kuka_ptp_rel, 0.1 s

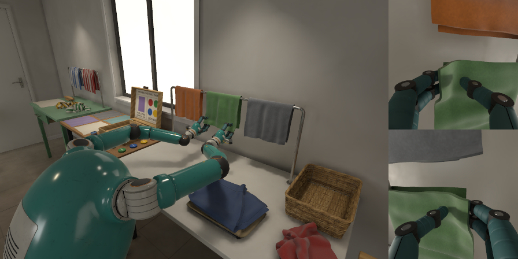R joints 112 39 -87 67 -24 -59 -63, 840 -84 243, 96 -1 27, 27 1 -96, 15, tips 0 -17 145, 12 16 147, -12 15 147. L joints 111 42 -86 67 -24 -58 -64, 845 105 242, 96 2 27, -27 -2 96, 20, tips 0 19 145, 12 -18 146, -12 -18 146. Torso joints 359. Base. Camera -205 -707 695, 70 62 -36, 66 -75 0

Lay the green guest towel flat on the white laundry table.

R: PTP_REL {A1 -0.10, A2 -0.05, A3 -0.02, A4 -0.14, A5 -0.14, A6 0.05, A7 0.15}
R: GRIP(6.3)
R: SET_thumb({thumb_x 0.0, thumb_y 1.5, thumb_z 0.0})
R: SET_index({index_x 0.0, index_y -1.9, index_z 0.0})
R: SET_middle({middle_x 0.0, middle_y -1.7, middle_z 0.0})
L: PTP_REL {A1 -0.12, A2 -0.05, A3 -0.01, A4 -0.04, A5 -0.15, A6 -0.05, A7 0.10}
L: GRIP(12.6)
L: SET_thumb({thumb_x 0.0, thumb_y -1.6, thumb_z 0.0})
L: SET_index({index_x 0.0, index_y 1.2, index_z 0.0})
